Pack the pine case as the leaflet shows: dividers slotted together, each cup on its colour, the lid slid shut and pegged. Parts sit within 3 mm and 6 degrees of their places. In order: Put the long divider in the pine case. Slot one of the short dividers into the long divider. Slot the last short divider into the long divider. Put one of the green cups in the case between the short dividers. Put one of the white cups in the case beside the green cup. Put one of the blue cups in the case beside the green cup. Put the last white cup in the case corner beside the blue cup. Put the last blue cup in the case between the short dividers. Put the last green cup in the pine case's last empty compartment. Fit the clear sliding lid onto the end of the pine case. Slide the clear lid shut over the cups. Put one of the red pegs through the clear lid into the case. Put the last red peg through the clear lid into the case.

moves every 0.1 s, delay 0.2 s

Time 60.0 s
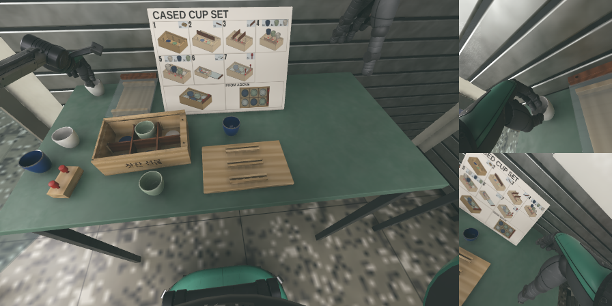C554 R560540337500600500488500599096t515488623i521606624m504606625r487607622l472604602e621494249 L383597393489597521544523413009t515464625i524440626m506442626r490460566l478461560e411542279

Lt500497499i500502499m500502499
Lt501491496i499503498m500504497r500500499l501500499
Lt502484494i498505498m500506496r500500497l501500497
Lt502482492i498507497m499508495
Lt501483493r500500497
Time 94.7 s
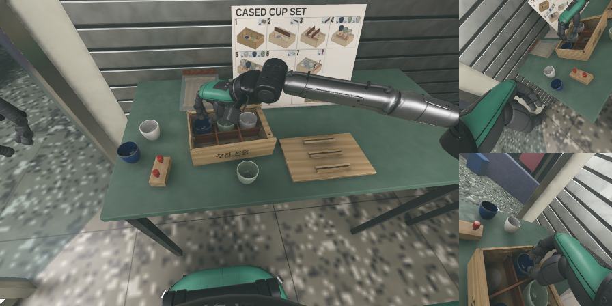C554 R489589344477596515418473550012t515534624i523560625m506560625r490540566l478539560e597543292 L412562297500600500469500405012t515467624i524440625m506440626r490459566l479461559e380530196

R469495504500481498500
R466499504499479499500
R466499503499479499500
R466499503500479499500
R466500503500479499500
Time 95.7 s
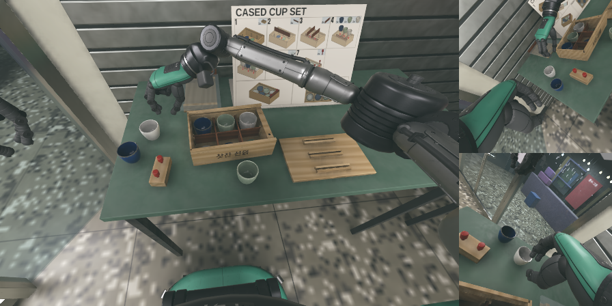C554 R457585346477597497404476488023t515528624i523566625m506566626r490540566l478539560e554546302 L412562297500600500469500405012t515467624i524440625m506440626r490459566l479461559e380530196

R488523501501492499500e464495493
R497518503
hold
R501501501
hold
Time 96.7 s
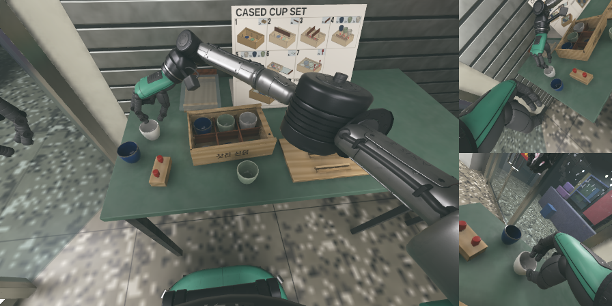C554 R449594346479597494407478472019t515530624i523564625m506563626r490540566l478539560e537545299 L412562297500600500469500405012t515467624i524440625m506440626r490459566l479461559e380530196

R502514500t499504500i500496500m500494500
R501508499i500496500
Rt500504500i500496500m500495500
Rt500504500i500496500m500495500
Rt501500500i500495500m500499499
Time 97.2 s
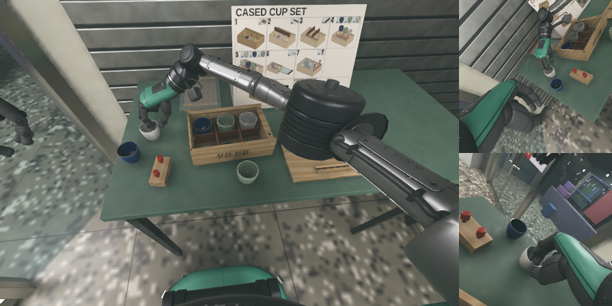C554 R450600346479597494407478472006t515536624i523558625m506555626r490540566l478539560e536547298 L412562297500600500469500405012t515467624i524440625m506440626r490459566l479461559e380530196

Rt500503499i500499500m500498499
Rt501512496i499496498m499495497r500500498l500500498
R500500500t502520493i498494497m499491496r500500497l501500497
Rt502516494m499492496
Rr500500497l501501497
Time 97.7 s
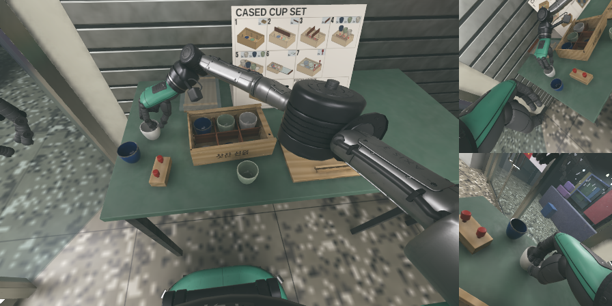C554 R450600346479597494407478472002t515537624i523555625m506553625r490540565l478539559e536547298 L412562297500600500469500405012t515467624i524440625m506440626r490459566l479461559e380530196

Rt501514495r500500497
Rl501500498
Rr500500497l500500498
Rl501498500
hold
hold
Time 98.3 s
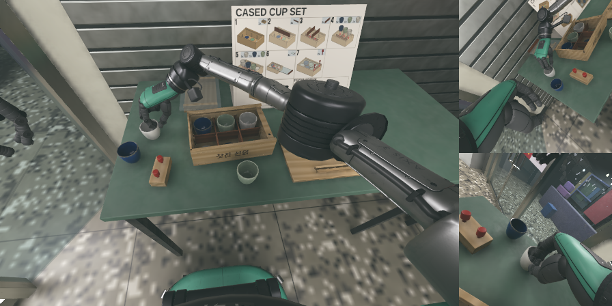C554 R450600346479597494407478472001t515538624i523555625m506553625r490540559l479538555e536547298 L412562297500600500469500405012t515467624i524440625m506440626r490459566l479461559e380530196

Rl501499501
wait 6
R500484500
R500468500
R501451500
R505447498500498500500
R516453495499492501500e516479507
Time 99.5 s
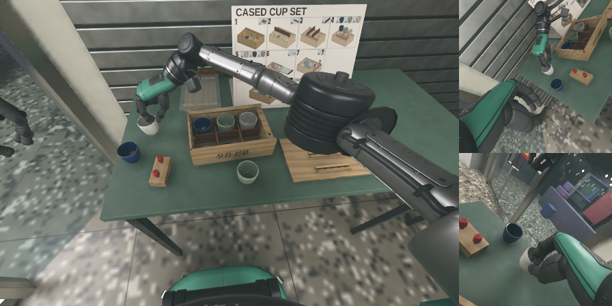C554 R450590346479597494407478472001t515538624i523555625m506553625r490540559l480537556e540542300 L412562297500600500469500405012t515467624i524440625m506440626r490459566l479461559e380530195

R529466491498486501500e519485506
R538482489498482501500e520494505
R541492488499480502500e520500504
R543499488498479502500
R543501487498479501500
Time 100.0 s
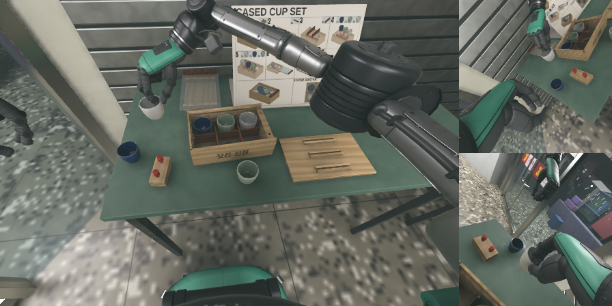C554 R464575342479597488416476452001t515538624i523555625m506553625r490540559l480537556e550536303 L412562297500600500469500405012t515467624i524440625m506440626r490459566l479461559e380530195

R542501487498479501500
R541503487498479501500
R539512488498480501500
R535523489499482501500
R523529493499488500500e505510499
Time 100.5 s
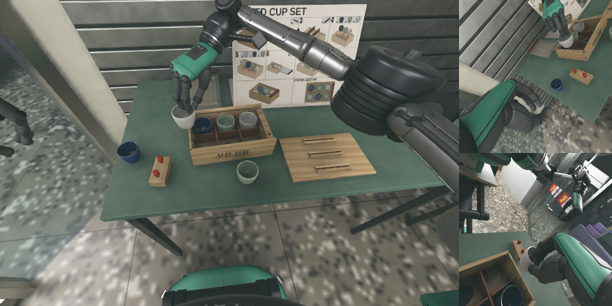C554 R485576336482596480438473426001t515538624i523555625m506553625r490540559l480537556e558539303 L412562297500600500469500405012t515467624i524440625m506440626r490459566l479461559e380530196

R511527497e500508499
R503518499
hold
hold
hold
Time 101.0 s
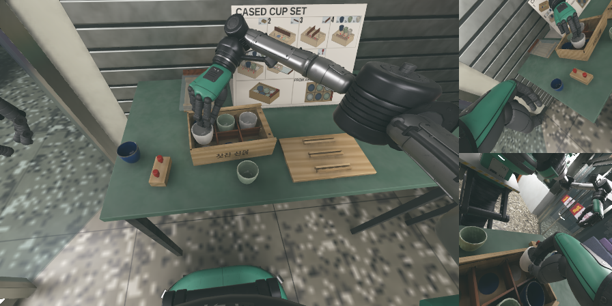C554 R491586334484596477446472420001t515538624i523555625m506553625r490540559l480537556e559543303 L412562297500600500469500405012t515467624i524440625m506440626r490459566l479461559e380530195

hold
R500506501500493502500
R501513501501488503500
R500519500501490503500
R500520500
R500519499500499500500
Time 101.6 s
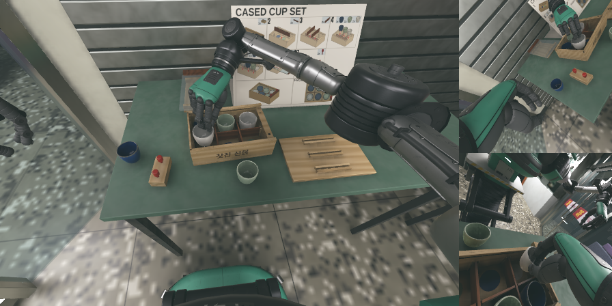C554 R491590335484596476455471415001t515538624i523555625m506553625r490540559l480537556e553544302 L412562297500600500469500405012t515467624i524440625m506440626r490459566l479461559e380530196

R501516500
R500511500
R500507500
R500503500
hold
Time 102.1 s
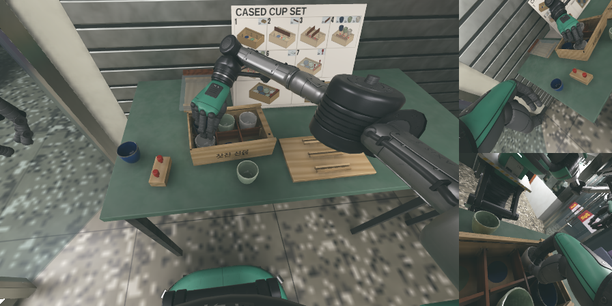C554 R491598335484596476457471414001t515538624i523555625m506553625r490540559l480537556e550547301 L412562297500600500469500405012t515467624i524440625m506440626r490459566l479461559e380530195

hold
R500500500t501511496i499495498m500494497
Rt500504499i500498499m500498499
Rt500499500i500501500m500501500
Rt500499500i500501500
Rt500498500i500502500m500502500
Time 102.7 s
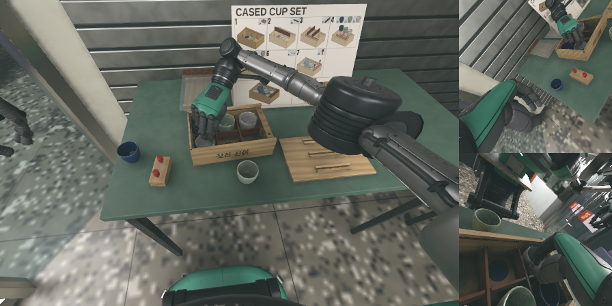C554 R491599335484596476457471414003t515538624i523556625m506554626r490540559l480537556e549547301 L412562297500600500469500405012t515467624i524440625m506440626r490459566l479461559e380530195

Rt500498500i500503500m500502500
Rt500497500i500503500m500503500
hold
Rt500499500m500504500r500500502l500500501
Ri501500500r500500504
R500498499i501500500
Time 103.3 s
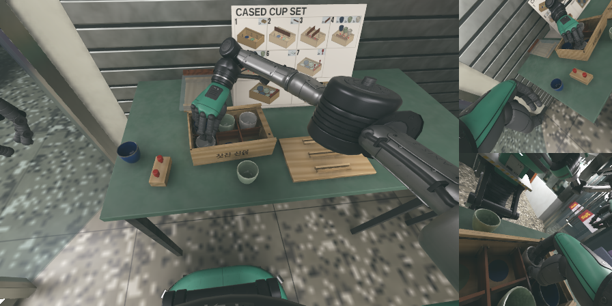C554 R491599335484596476457471414010t515534624i523560625m506558626r490540559l480537556e549547301 L412562297500600500469500405012t515467624i524440625m506440626r490459566l479461559e380530196

R500493499r500501503l500500501
R500486500r500500502
R500479500i500501500r500500502l500501501
R500477500t500499500r500500502l500501501
R500484500
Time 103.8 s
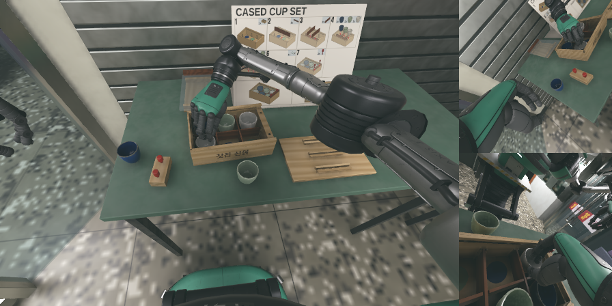C554 R491595335484596476457472414011t515534624i524560625m506561626r490540564l479537557e551545302 L412562297500600500469500405012t515467624i524440625m506440626r490459566l479461559e380530195

Rl500501501
hold
Rl500501501
hold
R504493499500503500500e514496502 L504504504501503499500t500506500i500494500m500494500
R511482497500508499500e535494502 L510512511503509498500
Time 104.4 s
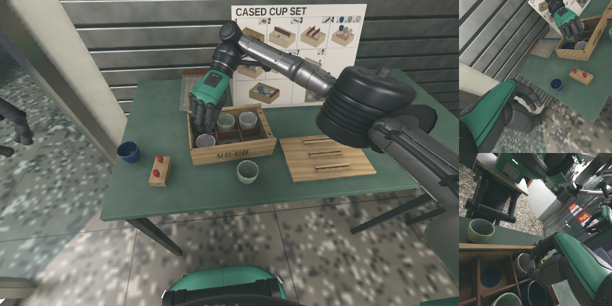C554 R491590335484596476457472414013t515533624i524561625m506561626r490540566l479539559e552544302 L412562297500600500469500405012t515467624i524440625m506440626r490459566l479461559e380530195

R523477495501515498500e559495499 L515519518504514497500
R534480492501523497500e577499490 L518522521505517496500
R542486489502528497500e584500480 L519523522506518496500
R544488487502530497500e580497472 L520523522506518496500
R543488487501531497500 L519522523507518496500
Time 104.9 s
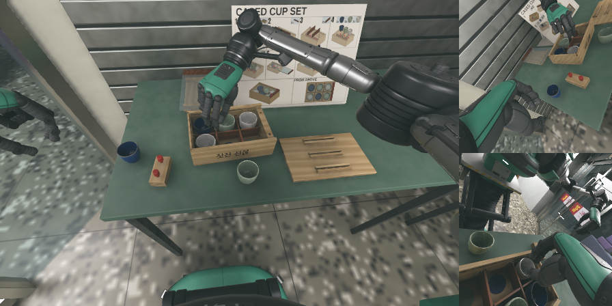C554 R501582333483597482437475427013t515533624i524561625m506561626r490540566l479539559e581542299 L418570304505600505450507413024t515472624i524434625m506434626r490459566l479461559e378530203

R542488488501531497500 L518524522506518496500
R542488489501530496500 L517527522506517496500
R543488488501529496500 L516532520505515496500
R542488488501530496500 L513533516505512497500
R542488488500530496500 L507530508503507498500
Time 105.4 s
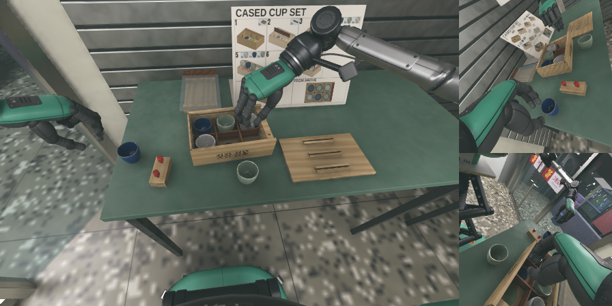C554 R522577328483598495407482469013t515533624i524561625m506561626r490540566l479539559e613538280 L428582316514598512427519434024t515472624i524434625m506434626r490459566l479461559e376531219

R542488488499530496500 L503520503
R542488488499530497500 L500510500
R542488489498530497500
R542488490497530496500
R542488490497530496500
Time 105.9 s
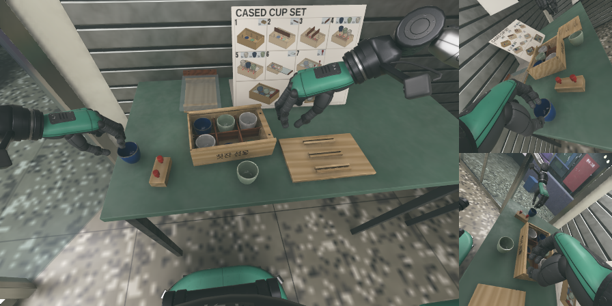C554 R544571322488599503403488520013t515533624i524561625m506561626r490540566l479539559e629531254 L431593320518597513422522441024t515472624i524434625m506434626r490459566l479461559e377532224

R542488490497529496500
R542488490497529496500e505494456
R541488489497530496500
R538489490498528497500
R532491492498523497500
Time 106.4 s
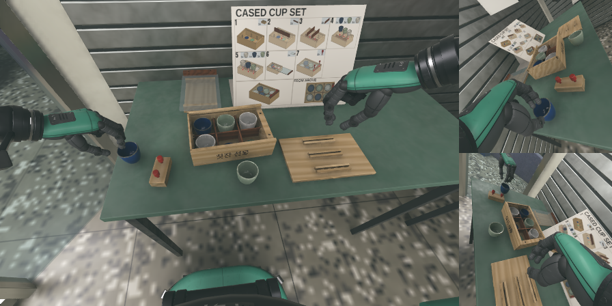C554 R565565317496600502425496566013t515533624i524561625m506561626r490540566l479539559e633526231 L431593320518597513423522441024t515472624i524434625m506434626r490459566l479461559e377532224

R522494495498516498500
hold
R503499500
hold
hold
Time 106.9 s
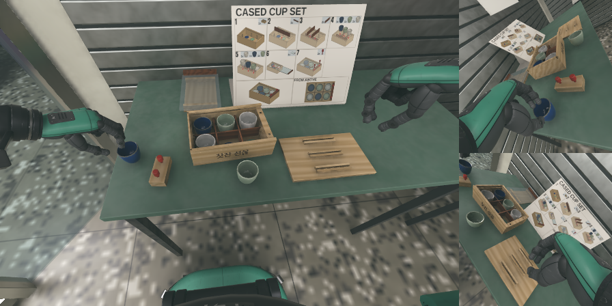C554 R577562314500600500448500585013t515533624i524561625m506561626r490540566l479539559e632524222 L431593320518597514423522441024t515472624i524434625m506434626r490459566l479461559e377532224

L500507500t500497500i500502500m500503499
L501514500500501500500t500495500i500504500m500506499
L501519501m500505500
L500517501t500496500i500504500m500504500
L500511500t500496500i500504500m500504500
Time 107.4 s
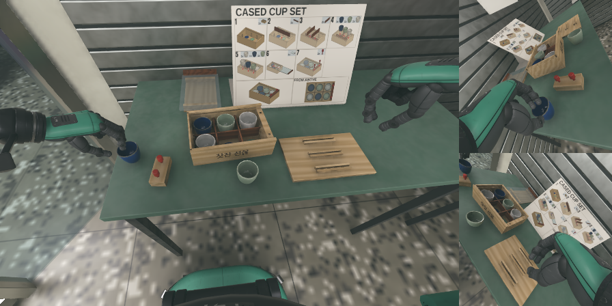C554 R577562315500600500447500585013t515533624i524561625m506561626r490540566l479539559e632524223 L431596320518597513422522442018t515469624i524436625m506438625r490459566l479461559e377533226

Li500504500m500505500
Lt500496500i500504500
Lt500496500i500504500m500504500
Lt500496500i500504500m500505500
Lt500496500i500505500m500505500
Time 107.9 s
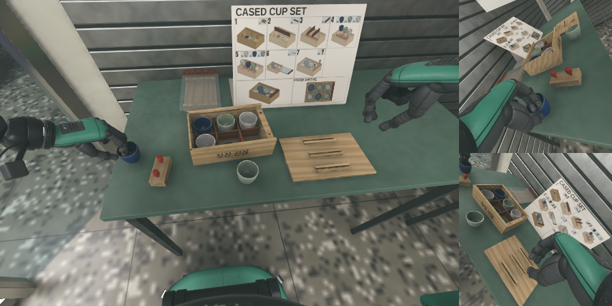C554 R577562315500600500447500585013t515533624i524561625m506561626r490540566l479539559e632524223 L431600320518597513422522442006t515464624i524442625m506444625r490459566l479461559e377533226

Lt500499500i499501500m500500499
L500500500t501491497i499503499m500502498r500500499l500500499
Lt502483493i498506497m500506496r500500497l501500497
Lt502479491i498509496m499510495
Lt502482492r500500497
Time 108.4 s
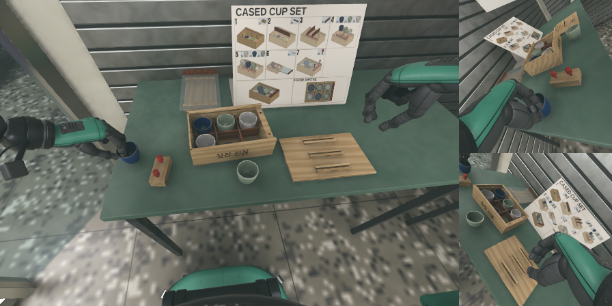C554 R577562315500600500447500585013t515533624i524561625m506561626r490540566l479539559e632524223 L431600320518597513422522442001t515461624i524445625m506445625r490459565l479461559e377533226

Lt501482493i499508497m499511495r500500497l501500497
hold
Ll502502500
hold
hold
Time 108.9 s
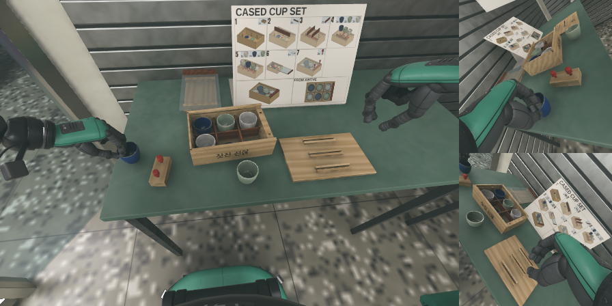C554 R577562314500600500447500585013t515533624i524561625m506561626r490540566l479539559e632524223 L431600320518597513422522442000t516459624i524447625m507446625r491460561l480461555e377533226

Lm498511494l501501502
Lt502482492
hold
hold
hold
hold
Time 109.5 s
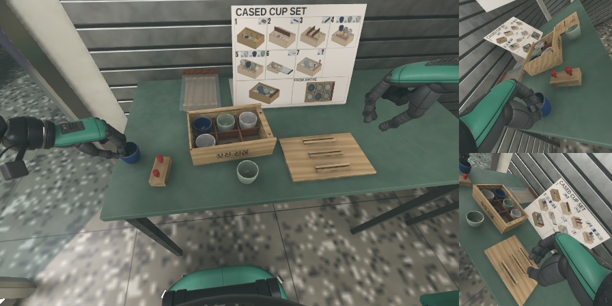C554 R577562314500600500447500585013t515533624i524561625m506561626r490540566l479539559e632524223 L431600320518597513422522442000t516459624i524447625m507446625r491459561l481464557e377533226

hold
L500485500
L500468500
L501452501
L504448501500502500500
L514453503500508500500
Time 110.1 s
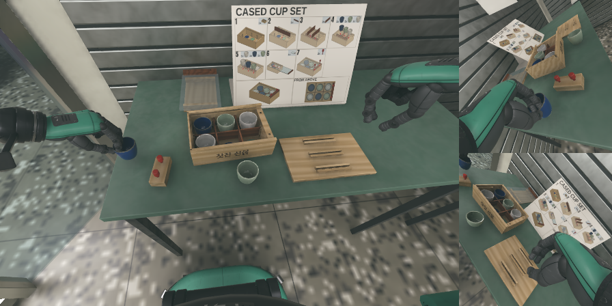C554 R577562314500600500447500585013t515533624i524561625m506561626r490540566l479539559e632524222 L431590320518597513422522442000t516459624i524446625m507446625r491459561l481464557e377532224

L526464506500514499500e502493522
L535480509500518499500e506494536
L538491510500519499500
L539499510500520499500
L539500510500520498500
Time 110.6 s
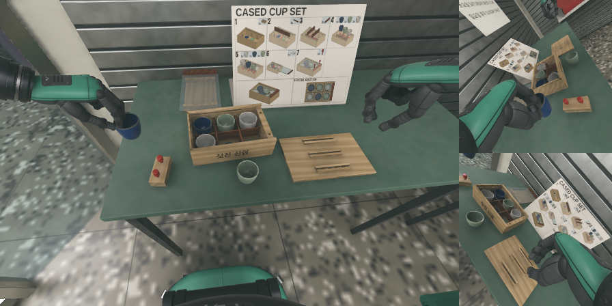C554 R577562315500600500447500585013t515533624i524561625m506561626r490540566l479539559e632524222 L444575323521597509411523461000t516459624i524446625m507446625r491459561l481464557e378529235

L539500509500520498500
L539500509500520499500e521500543
L539499509501520499500
L539499510501520499500
L539500509500519499500
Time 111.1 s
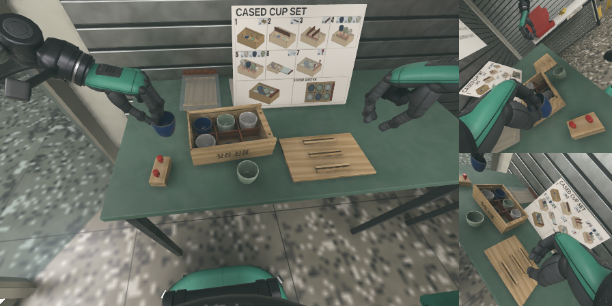C554 R577562315500600500447500585013t515533624i524561625m506561626r490540566l479539559e632524223 L464575328525597501403525494000t516459624i524446625m507446625r491459561l481464557e388530257

L540499510500519499500
L539500510500520499500e539501538
L539500510501520499500e543500536
L539500510501519499500e547501534
L539502509500519499500e552503530
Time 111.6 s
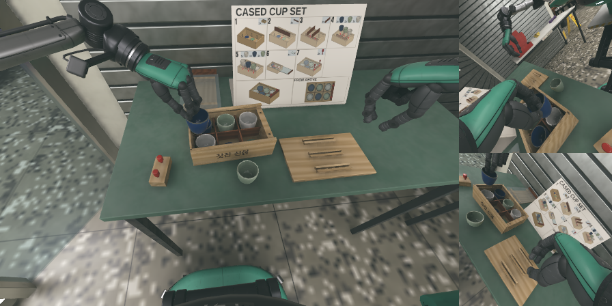C554 R577562314500600500447500585013t515533624i524561625m506561626r490540566l479539559e632524222 L483575332525596492408526527000t516459624i524446625m507446625r491459561l481464557e406531277

L537511508500519500500
L533520508501517500500
L522528505501510500500
L510526502500504500500
L501516500500501500500
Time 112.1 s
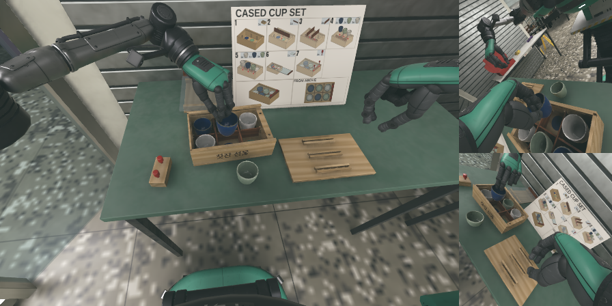C554 R577562315500600499447500585013t515533624i524561625m506561626r490540566l479539559e632524223 L500582336523596485420527553000t516459623i524446625m507446625r491459561l481464557e430536288

L499505500
hold
hold
L498507501499495498500
L496515502499490497500
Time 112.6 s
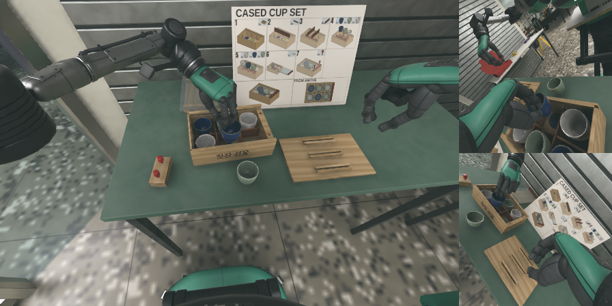C554 R577562315500600500447500585013t515533624i524561625m506561626r490540566l479539559e632524223 L501586337523596485420527554000t516459623i524446625m507446625r491459561l481464557e432538289

L495521502499491497500
L498521501e497508498
L500520500
L501517500
L500512500
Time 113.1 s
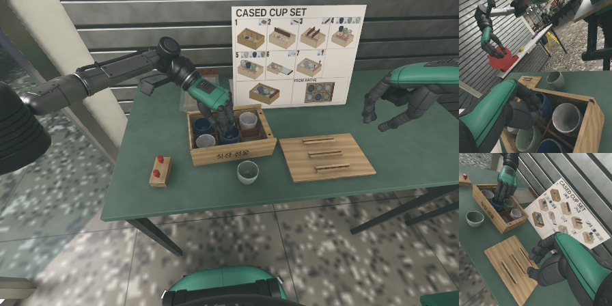C554 R577562315500600500447500585013t515533624i524561625m506561626r490540566l479539559e632524223 L500595337527595486416531545000t516459623i524446625m507446625r491459561l481464557e429543287

L499507500
hold
hold
hold
Lt501491497i499504499m499506498l499500500
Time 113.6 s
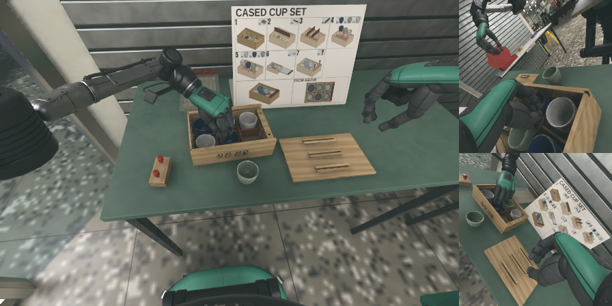C554 R577562315500600500447500585013t515533624i524561625m506561626r490540566l479539559e632524223 L500599337527595486416530545000t516459623i524446625m507446625r491459561l481464557e430545287

L500500500t500501500i500501500m500501500l500500501
Li500499500m500499500l501500500
Lt500501500i500498500m500498500l501500500
Lt500501500i500497500m500498500
Lt500502500i500497500m500497500
Lt500503499i500497499m500497499
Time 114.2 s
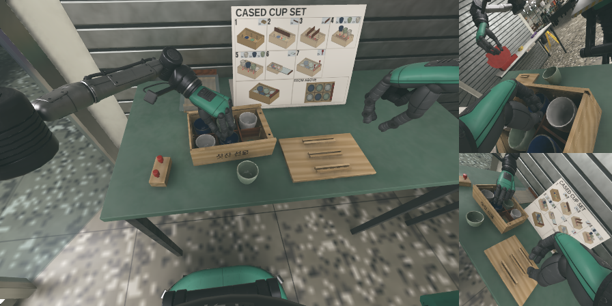C554 R577562315500600500447500585013t515533624i524561625m506561626r490540566l479539559e632524223 L500599337527595486416530545003t516462624i524444625m507444626r491459561l480464557e430545287

Lt500502500i500498500r500500501
Lt500502500i500498500m500498500r500500502l500499501
Lt500502501
L500496500
L500490500t500502501
L499482500t500502500
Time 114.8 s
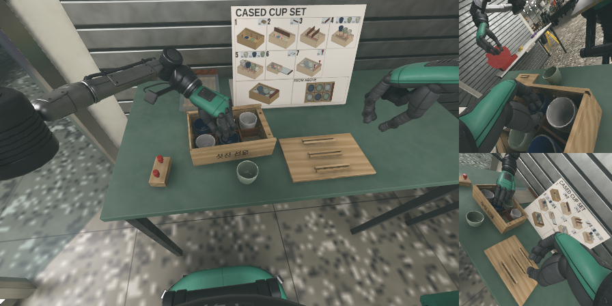C554 R577562315500600500447500585013t515533624i524561625m506561626r490540566l479539559e632524223 L500599337527595486416531545009t516464624i524441625m507440625r491459562l480463558e430545287

L499477499r500500502l500499501
L500479500
L500488500i500499500r499500502
Li500499501r499500502l500499500
hold
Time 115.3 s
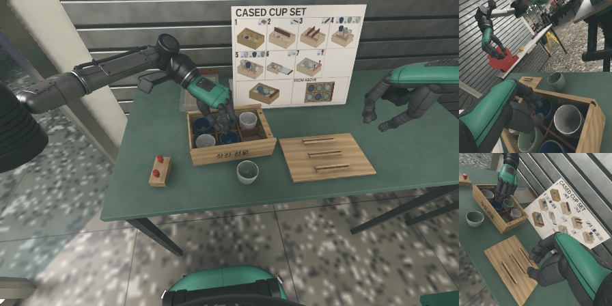C554 R577562315500600500447500585013t515533624i524561625m506561626r490540566l479539559e632524223 L500591337527595486416530545011t516466624i524441625m507440625r491459564l480462559e428541287

Ll500499500
L501498498t499504501i500497500m499496500
L504490490500499501500t499506501i500495500m499494500e489491498
L508481480500498502500
L514484465501497503500t500503500i500497500m500497500
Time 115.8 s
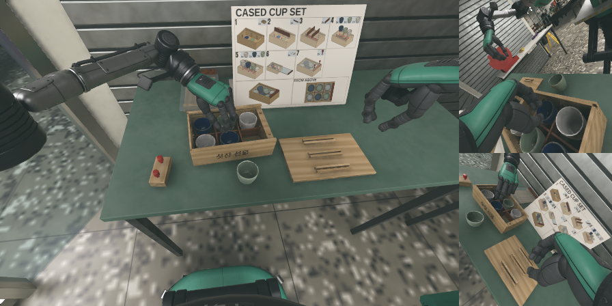C554 R577562315500600499447500585013t515533624i524561625m506561626r490540566l479539559e632524222 L500589336527595486416530545017t515469624i524437626m506437625r490459566l479461559e427540287

L520493452501496504500e470490488
L522504446501495504500e473492488
L520509450501495504500e481494491
L514518466501496502500e489502494
L507522483e497507498
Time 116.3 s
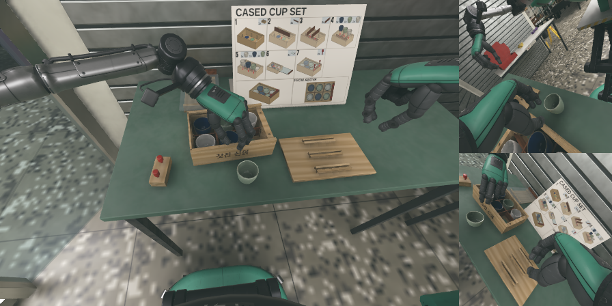C554 R577562315500600500447500585013t515533624i524561625m506561626r490540566l479539559e632524223 L509587315521597490411523540023t515472625i524435626m506434625r490459566l479461559e414535282

L502518495
hold
L500501501500500500500
L500499500
hold
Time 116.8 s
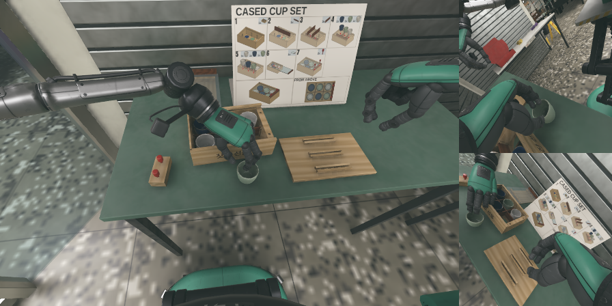C554 R577562314500600500447500585013t515533624i524561625m506561626r490540566l479539559e632524222 L511593310521597491410523538023t515472625i524434626m506434625r490459566l479461559e413537281

L500501501t500494500i500506500m500505500
L499504503
L499507503t500494500i500506500m500505500
L499508501t500495500i500506500m500505500
L500511500t500495500i500506500m500505500
L500515500t500495500i500506500m500505500
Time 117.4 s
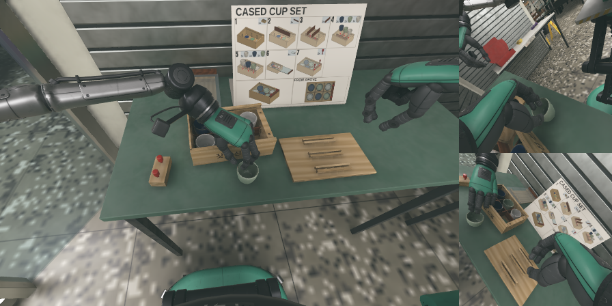C554 R577562314500600500447500585013t515533624i524561625m506561626r490540566l479539559e632524222 L511595311521597491410523538011t515466625i524441626m506439625r490459566l479461559e414538281

L500513500t500495500i500506500m500505500
L499507500t500499500i500502500m500505500
Lt501495498i499504498m500502499
Lt502486495i498508496m500504497r500500498l500499498
Lt503477491i498508496m499506496r500500497l500500497
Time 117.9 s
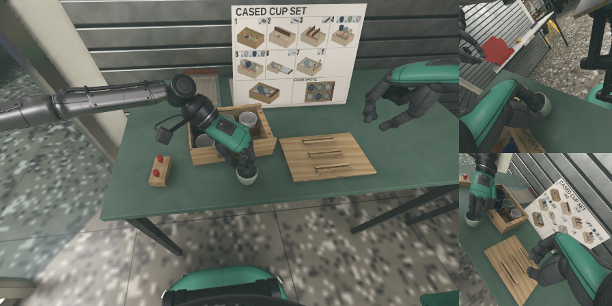C554 R577562314500600500447500585013t515533624i524561625m506561626r490540566l479539559e632524222 L511600311521597491410523538002t515463625i524447627m506446626r490459566l479461559e414541281

Lt504476490i498507496m499508495
Lt504474490i498508497m499510496r500500497l501500497
Lt504475490i498508496r500500497
L500500500t504476490i498508496l501499498
Li498508496r500499497l500499498
